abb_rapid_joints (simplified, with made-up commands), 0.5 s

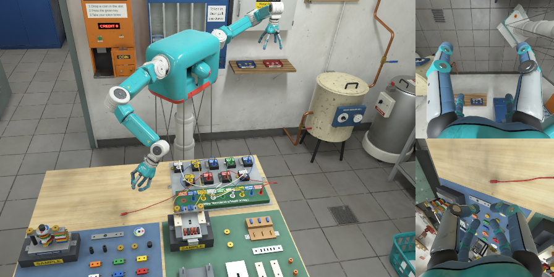R joints 26 89 -56 89 64 -81 10, 290 -696 185, -26 -49 -83, 95 2 -31, 30, tips 0 -22 123, 22 0 123, 0 22 123, -21 0 123. L joints 66 96 -30 111 -64 115 -49, 327 425 534, 0 0 -100, 0 -100 0, 126, tips 0 73 123, 73 0 123, 0 -73 123, -73 0 123. Torso joints 660. Base. Camera 1132 -1393 1267, -45 66 -60, 81 59 4
T_ROB_R: MoveAbsJ [25.7,89.3,-55.5,89.1,63.7,-80.5,9.9], v10, fine, tool0;
T_ROB_R: g_MoveTo 30.2;
T_ROB_R: Set_thumb [0.0,-21.8,123.0];
T_ROB_R: Set_index [21.6,0.0,123.3];
T_ROB_R: Set_middle [0.0,21.8,123.1];
T_ROB_R: Set_ring [-21.1,0.0,123.0];
T_ROB_L: MoveAbsJ [66.2,96.4,-30.3,110.8,-64.2,115.1,-49.5], v10, fine, tool0;
T_ROB_L: g_MoveTo 126.1;
T_ROB_L: Set_thumb [0.0,72.7,123.1];
T_ROB_L: Set_index [72.8,0.0,123.1];
T_ROB_L: Set_middle [0.0,-72.8,123.1];
T_ROB_L: Set_ring [-72.8,0.0,123.1];
Set_torso [660.5];
Set_base [0.0,0.0,0.0];

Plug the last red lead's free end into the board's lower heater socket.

T_ROB_R: MoveAbsJ [24.1,79.1,-60.2,67.0,56.4,-72.3,-7.4], v300, fine, tool0;
T_ROB_R: Set_thumb [0.0,-22.3,122.9];
T_ROB_R: Set_index [21.5,0.0,123.3];
T_ROB_R: Set_middle [0.0,22.4,122.7];
T_ROB_R: Set_ring [-22.1,0.0,122.6];
T_ROB_L: MoveAbsJ [66.2,96.4,-30.3,110.7,-64.3,115.1,-49.6], v10, fine, tool0;
